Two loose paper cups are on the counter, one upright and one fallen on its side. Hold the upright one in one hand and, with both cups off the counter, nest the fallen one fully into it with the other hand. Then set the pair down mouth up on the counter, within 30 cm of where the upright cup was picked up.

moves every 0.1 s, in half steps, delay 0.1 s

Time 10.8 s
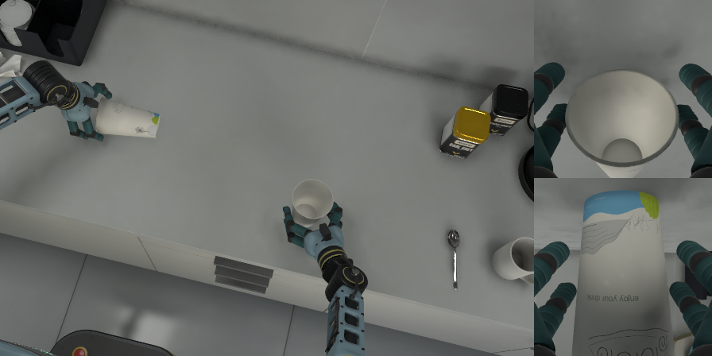C569 R549806342474549583404500470076t519454632i519546631m481546631r481453631e543734237 L425809398522596517513479597082t519548631i519450631m481450631r481549631e365738331

Rt500502500i500495500m500495500r500505500 Lt500496500i500503500m500503500
Rt500503500i500497500m500501500r500499500 Li500504500m500499500r500501500
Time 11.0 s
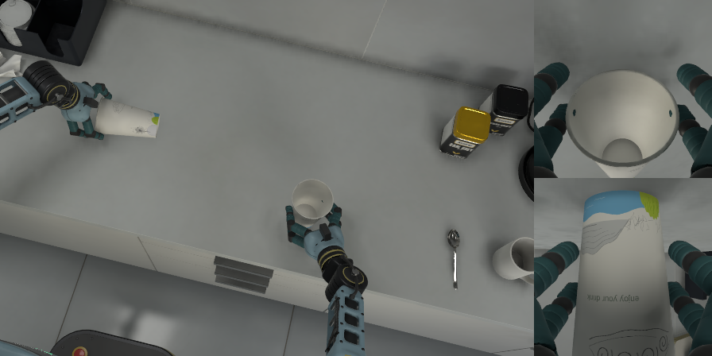C569 R549806342474549583404500470063t519461632i519540631m481541631r481459631e543734237 L425809398522596517513479597078t519547631i519453631m481452631r481548631e365738331

Ri500497500m500496500r500504500 Lt500499500m500503500r500496500
Rt500506499i500493499m500491499r500509499 Lt500497500i500507500m500509500r500491500
hold
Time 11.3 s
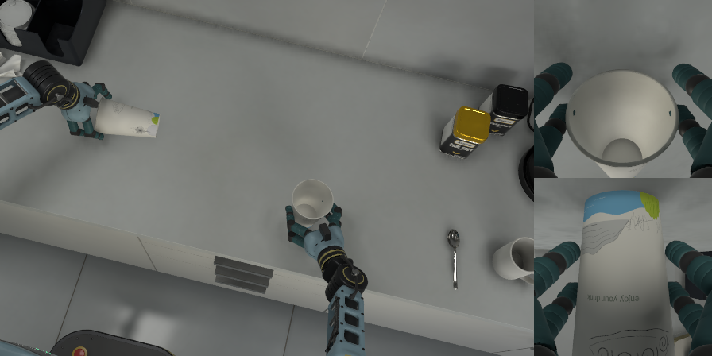C569 R549806342474549583404500470061t519461632i519539631m481542631r481458631e543734237 L425809398522596517513479597073t519544631i519455631m481451631r481548631e365738331

Ri500493499m500491499 Lt500496500i500507500m500510500r500490500
Rr500508500 Lt500497500i500504500
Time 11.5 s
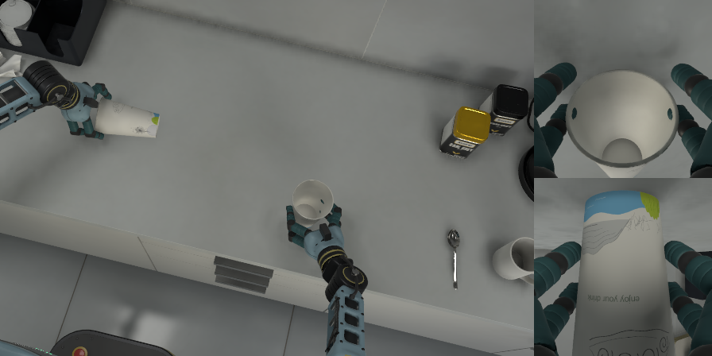C569 R549806342474549583404500470058t519463631i519537631m481540631r481460631e543734237 L425809398522596517513479597068t519543631i519459631m481453631r481546631e365738331

R498496498m500492500 L498488498t500502500i500496500m500504500r500497500
R498492498i500495500 L498476498m500504500r500497500
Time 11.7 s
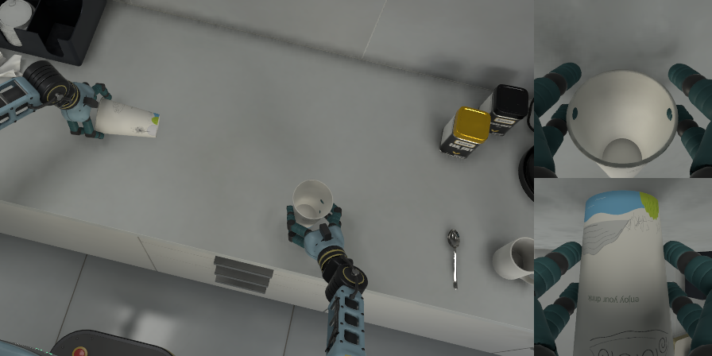C569 R549806342474549583404500470057t519463631i519537631m481539631r481461631e543734237 L425809398522596517513479597063t519541631i519462631m481454631r481546631e365738331

R496488498i500496500m500494500r500506500 L498454496504506500500m500505500r500496500
R496484498t500502500i500497500m500495500r500505500 L498434494510514499500t500501500m500506500
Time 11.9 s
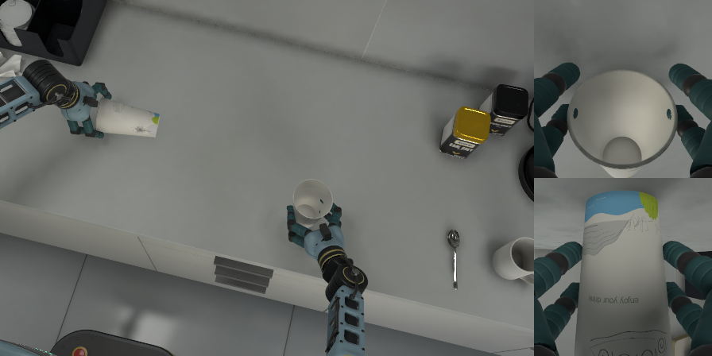C569 R549806342474549583404500470056t519463631i519536631m481539631r481461631e543734237 L425807398522596517513479597067t519542631i519459631m481454631r481546631e365738331

R494480498t500501500i500499500m500496500r500504500 L500422494520524500500r500495500
R494478498m500498500r500503500 L500418494526532500500m500506500
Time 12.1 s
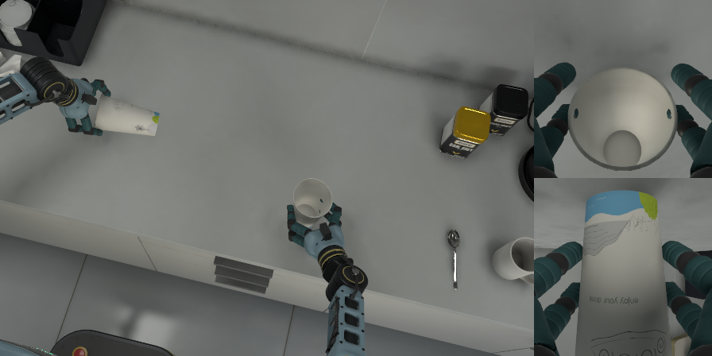C569 R549805342474549583404500470056t519464631i519536631m481539631r481461631e543733237 L426803398523596519515477596070t519543631i519457631m481454631r481546631e362735332

R490476499502500500500t500499500i500501500r500502500 L501418492528536500500r500494501e456454504
R488476499m500499500r500501500 L505418490528538500500m500507501
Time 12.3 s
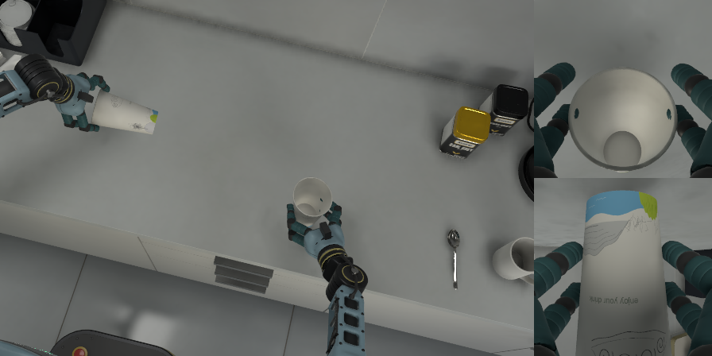C569 R548804342474549583404500470056t519464631i519536631m481539631r481461631e543733236 L426798398524595522521473594070t519543631i519457631m481454631r481546631e358732332

R484476499502496500500 L509420487530538502500r500493501
R482478499500492500500t500502500i500497500m500496500r500504500 L511422485530538502500m500507500r500493500
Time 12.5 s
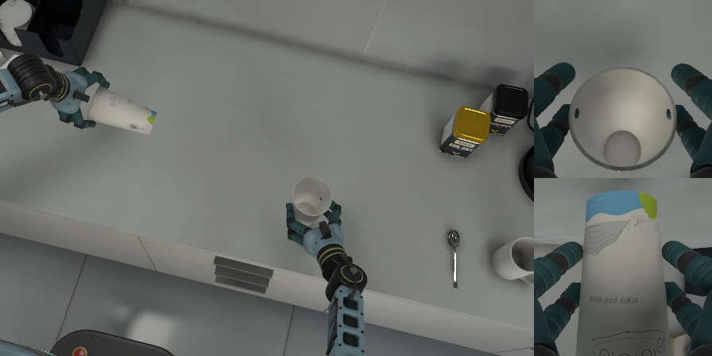C569 R548801342474548584404500470058t519463631i519537631m481539631r481461631e543732235 L426790398527592528533464587070t519543631i519457631m481455631r481545631e354728332

R480480500500486500500t500503500i500495500m500493500r500507500 L515422485530540502500m500507500
R478484500500484500500t500500501i500501500m500498500r500503500 L519424482528540500500m500508500r500493500
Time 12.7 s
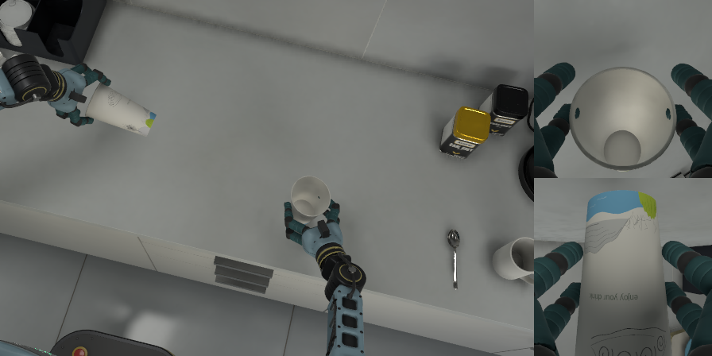C569 R546800342473548583405500469057t519463631i519536631m481539631r481461631e543732234 L427783397529589534542456580070t519543631i519457631m481455631r481545631e351725332

R478486498500482500500t500499500m500498500 L522426480530540500500r500493500
R478488498500484500500m500498500 L526428478530538500500r500493500
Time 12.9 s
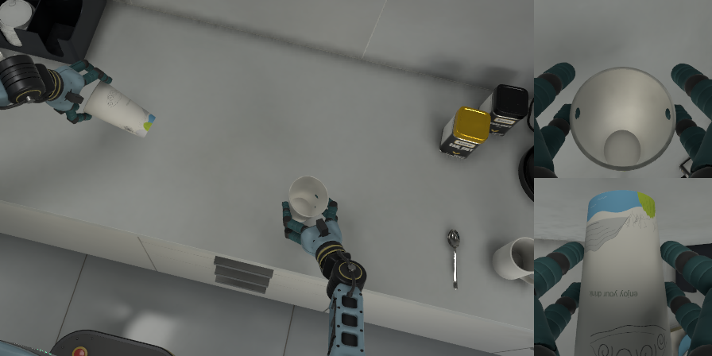C569 R545798342469548582406500465055t519464631i519535631m481538631r481462631e543731234 L429777396533587537551450570070t519543631i519457631m481456631r481545631e348722331

R476488498500484498500m500497500r500503500 L530430475530538502500r500492500
R474490500500484498500 L532430473530538502500m500508500
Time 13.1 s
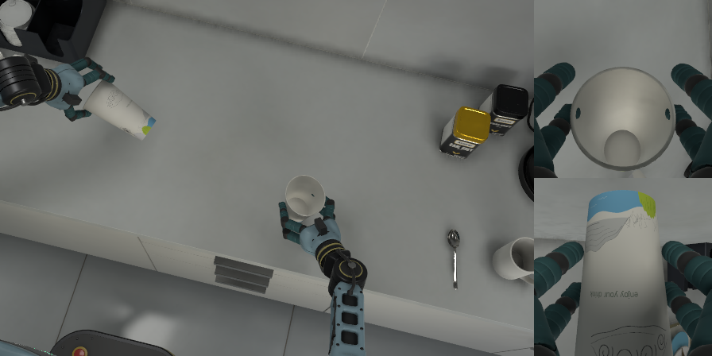C569 R543798342465548580408500460057t519463631i519537631m481539631r481461631e543731235 L431771394537583541558445560070t519543631i519457631m481456631r481544631e346720331

R474492500500482500500 L536434471530538502500
R474492500500482500500m500496499r500504499 L538438469530538500500
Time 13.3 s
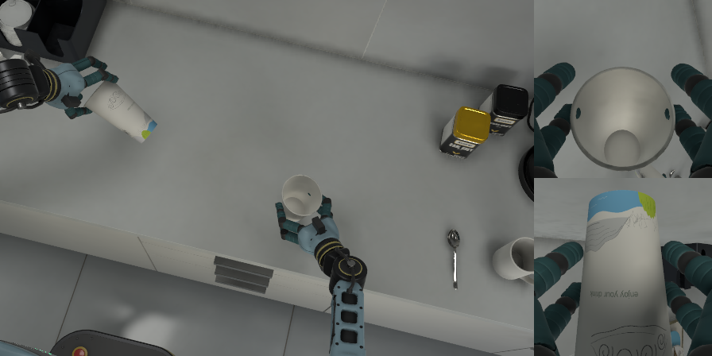C569 R541797342462548579410500456058t519463631i519537631m481539631r481462631e543731235 L434765392541580544564441548070t519543631i519457631m481456631r481544631e345718330

R474494500500482500500 L543442466530540500500
R474494500500482500500m500495499 L545446464530540500500
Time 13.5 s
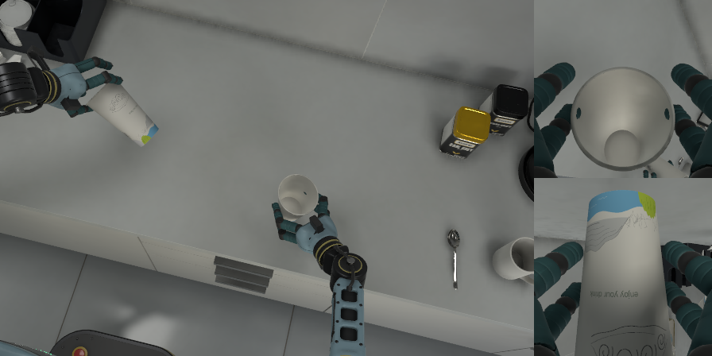C569 R540797342459548577412500453058t519463631i519537631m481539631r481462631e543731236 L437761391544577545568438539070t519543631i519457631m481456631r481544631e344717330

R474494500500484500500m500495500r500505500 L547448464530540502500
R474494500500484500500 L549452462530538502500
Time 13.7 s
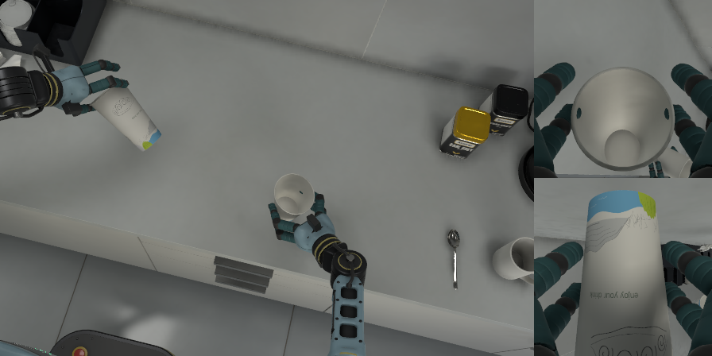C569 R537796343454548575415500448058t519463631i519537631m481538631r481462631e543731237 L442756388551573547573435523070t519543631i519457631m481457631r481544631e344716330

R474496500500484500500e502496520 L551456462530538500500r500492500
R474496500500482500500m500495500e500496524 L553458460530538500500r500492500
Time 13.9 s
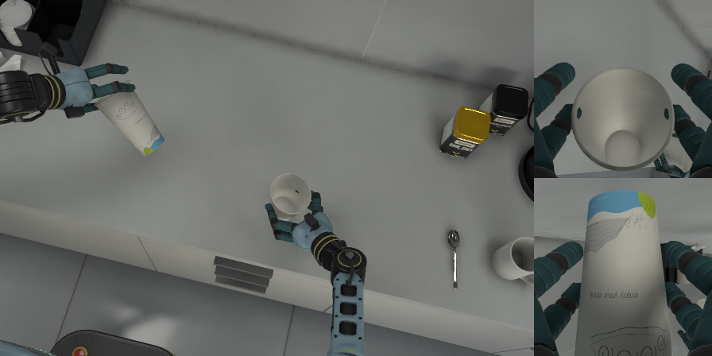C569 R535796343451548572417500444058t519463631i519537631m481538631r481462631e543732238 L446752385555569547575434509070t519543631i519457631m481457631r481543631e344715330

R474496500502482500500r500505500 L555460459530540500500r500493499
R474494500500482500500m500494500r500506500 L557464459530540500500r500493499e522490502
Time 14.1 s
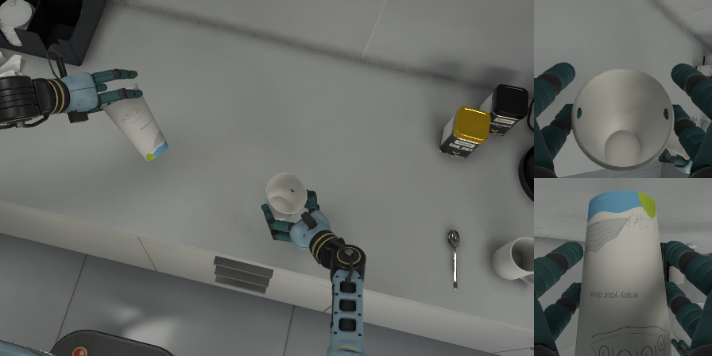C569 R533796343447548570420500440058t519463631i519537631m481538631r481462631e543731240 L451748382560565547575434495070t519543631i519457631m481457631r481543631e345714330

R474496498500482500500 L559468457530540500500
R474494498500484500500 L559470455530538500500
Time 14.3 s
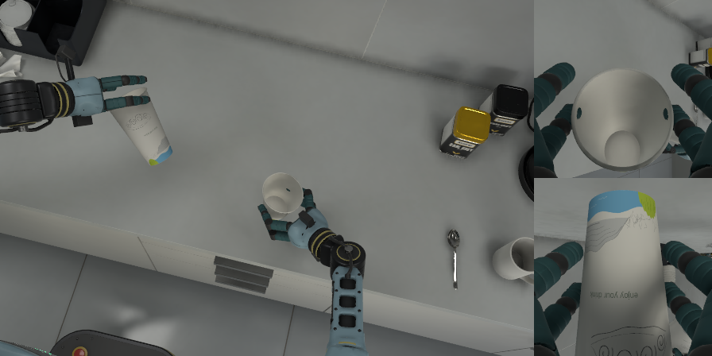C569 R531796343444548567423500436058t519463631i519537631m481538631r481462631e543731241 L455745379565562545574436481070t519543631i519457631m481457631r481543631e347714330

R474496500500484500500 L559472455530538502500
R472496500500484500500m500494500 L561474455532538501500r500494500
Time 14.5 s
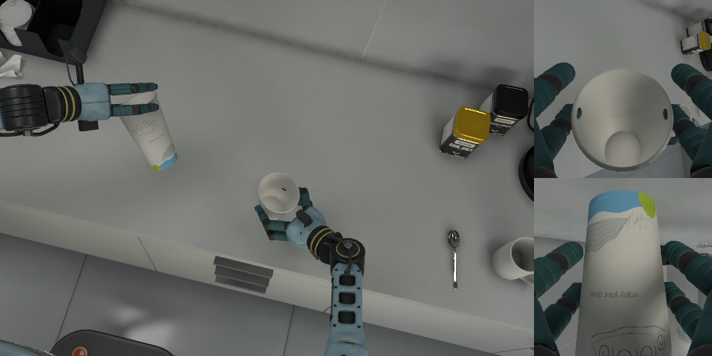C569 R529795343441548565426500432058t519463631i519537631m481538631r481462631e543731242 L461743375569558543572438468071t519543631i519457631m481457631r481542631e349713330

R472496500500482500500r500506500 L561478457532540499500m500507499
R472496500500482500500 L561480457530540500500
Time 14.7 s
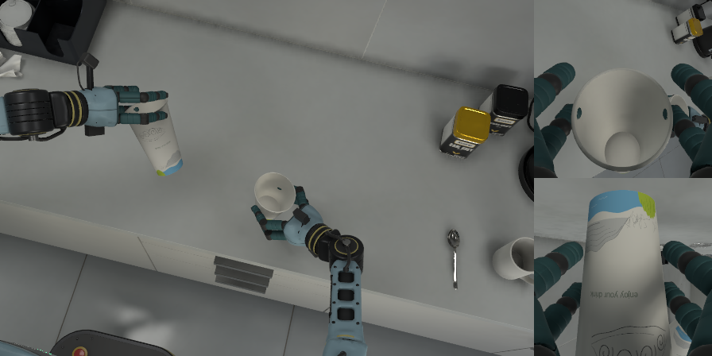C569 R527795343438548562429500429058t519463631i519537631m481538631r481462631e543731244 L466740372573555540568442455071t519543631i519457631m481457631r481542631e351712330

R472494500500482500500m500494500 L561482457530540500500
R474494500500484500500 L561482457530538500500m500507500r500495501
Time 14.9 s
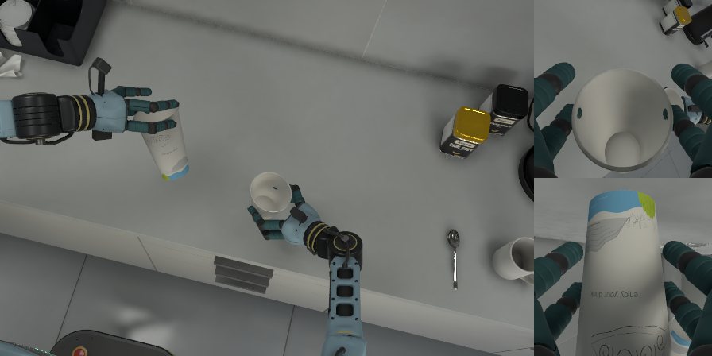C569 R525795343435548559433500426058t519463631i519537631m481537631r481463631e543731245 L471739369578552536562447443071t519543631i519457631m481457631r481542631e354712331

R474494500502484500500m500493500 L562484455530538500500
R474496500502484498500r500506499 L562484455530538500500
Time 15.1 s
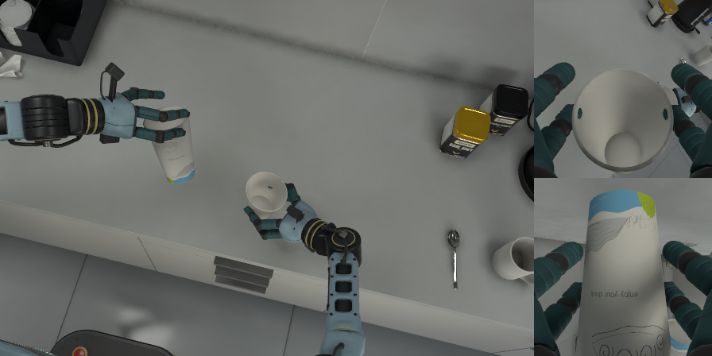C569 R523795343432548555437500423058t519463631i519537631m481537631r481463631e543731247 L477737365581549531556452432071t519543631i519457631m481457631r481543631e357713331

R474496500500482498500 L562488455530538500500
R474496500500482500500r500507499 L562488455530538500500m500505501
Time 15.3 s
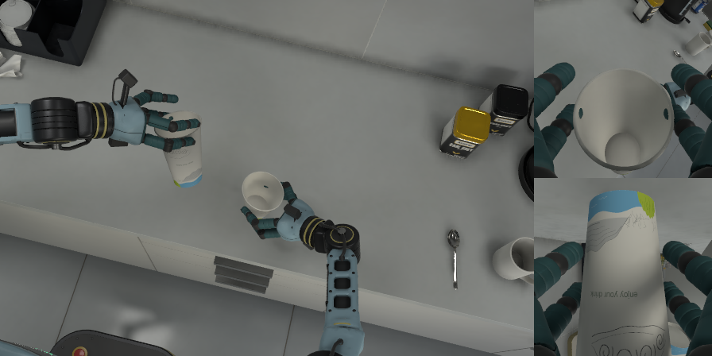C569 R521794343430548553440500420058t519463631i519537631m481537631r481463631e543732248 L482736362584547527548458423071t519543631i519457631m481458631r481543631e361713331

R472494500500482500500 L562490455532538499500
R472496500500484500500 L562488455532540499500
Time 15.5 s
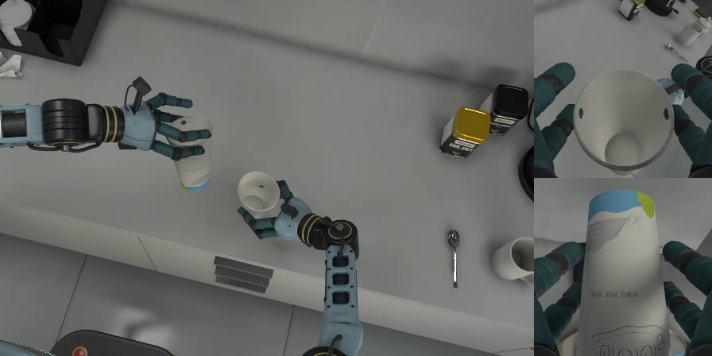C569 R519794343427548549444501417058t519463631i519537631m481537632r481463631e542732250 L488735358586545521539465415071t519543631i519457631m481458631r481543631e365714331

R472494500500484500500 L562490455532540499500m500505500r500495500
R472494498500484500500m500494499 L562488455530540500500
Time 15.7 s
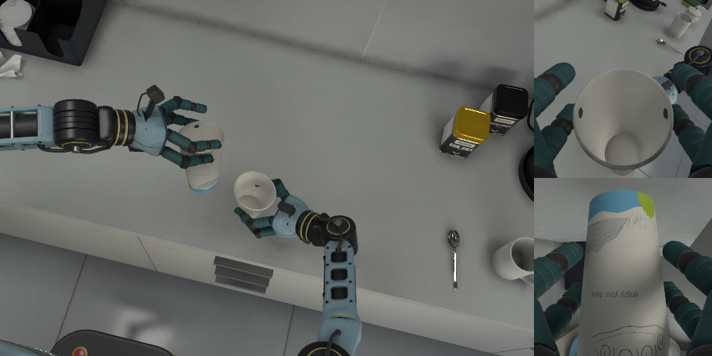C569 R517794343425548545448501414058t519463631i519537631m481537632r481463631e542732252 L493735355588544516530474408071t519543631i519457631m481458631r481543631e369716331

R474496500500482500500 L562490455530538502500
R474496500500482500500r500506500 L563490457530538500500m500504500
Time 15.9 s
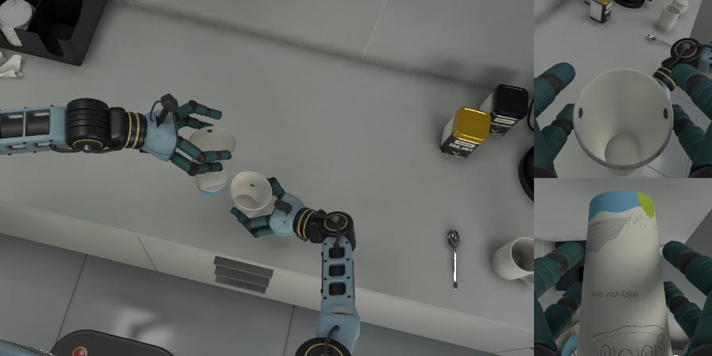C569 R515794343423548542452500412058t519463631i519537631m481537631r481463631e542732253 L499734351590543509519482404071t519543631i519457631m481458631r481543631e374718330

R478496500500486500500m500494499 L553492462526532500500
R480496500500488500500 L542492468520526498500
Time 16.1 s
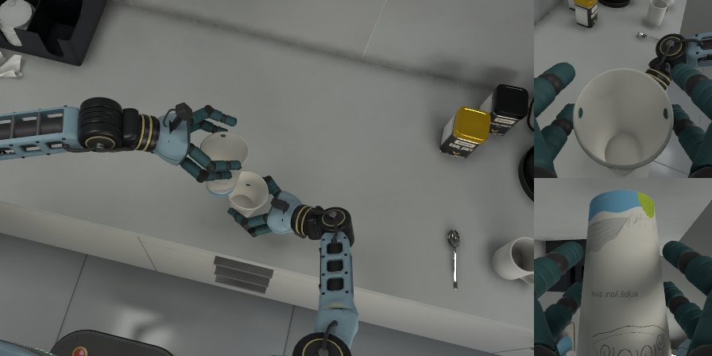C569 R513794343421548538457500410058t519463631i519537631m481537631r481463631e541732255 L504733348590543503508490401071t519543631i519457631m481458631r481543631e380720329

L522494480514516499500
hold
